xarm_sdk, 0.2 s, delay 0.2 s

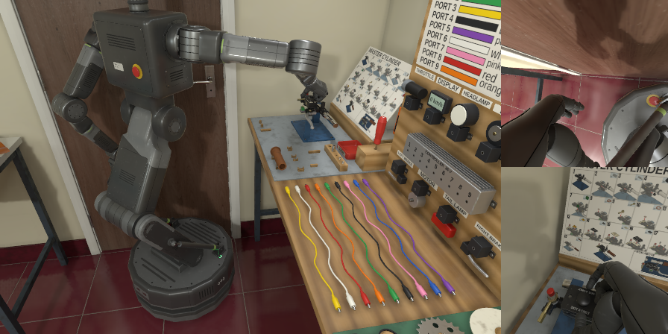R 544 -378 963, 32 42 -85, 71 -70 -8, 25, tips 16 19 107, 16 73 108, 7 45 63, -11 43 56, -22 41 51. L -70 257 531, -11 -55 -83, 5 -84 54, 96, tips 15 12 123, 21 -106 124, 4 -106 125, -13 -107 122, -28 -104 102. Base. Camera -740 -973 1484, 68 50 -54, 59 -81 0
right.set_servo_cartesian([544.1, -378.3, 963.1, -174.5, -31.1, 42.2])
right.set_gripper_position(224)
right.move_thumb(15.5, 18.7, 107.4)
right.move_index(16.5, 73.3, 108.1)
right.move_middle(6.8, 44.7, 62.5)
right.move_ring(-10.5, 42.9, 56.0)
right.move_little(-21.6, 41.4, 51.3)
left.set_servo_cartesian([-70.4, 257.4, 531.4, 146.8, 6.8, -0.9])
left.set_gripper_position(850)
left.move_thumb(15.1, 12.0, 123.1)
left.move_index(21.1, -105.7, 124.2)
left.move_middle(4.0, -106.2, 125.3)
left.move_ring(-12.5, -106.9, 121.6)
left.move_little(-28.1, -104.4, 102.2)
base.move(0.0, 0.0, 0.0)

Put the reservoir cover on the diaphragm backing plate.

right.set_servo_cartesian([542.5, -376.9, 960.6, -174.5, -31.1, 42.3])
right.set_gripper_position(94)
right.move_thumb(16.6, 31.1, 104.0)
right.move_index(18.2, 61.9, 104.3)
right.move_middle(6.8, 44.7, 62.4)
right.move_ring(-9.9, 43.4, 56.4)
right.move_little(-21.0, 41.4, 51.3)
left.set_servo_cartesian([-70.4, 257.4, 531.4, 146.7, 6.8, -0.9])
base.move(0.0, 0.1, 0.0)
